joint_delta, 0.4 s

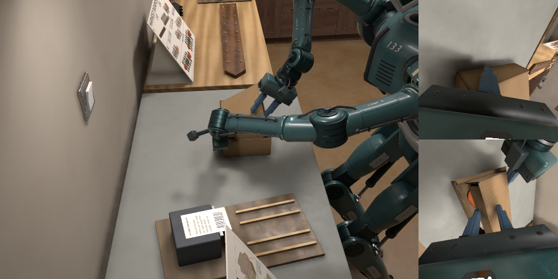R joints 125 1 -127 104 81 -53 15, 483 24 120, 55 2 -83, 83 1 55, 35. L joints 85 20 -102 51 133 -59 17, 615 52 43, 3 -64 -77, 1 -77 64, 0. Torso joints 343. Base. Camera 606 1173 927, 3 -78 -62, -100 0 -5

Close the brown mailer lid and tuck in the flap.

R490478475519448512568498 L499500499502500501501501 B500500500
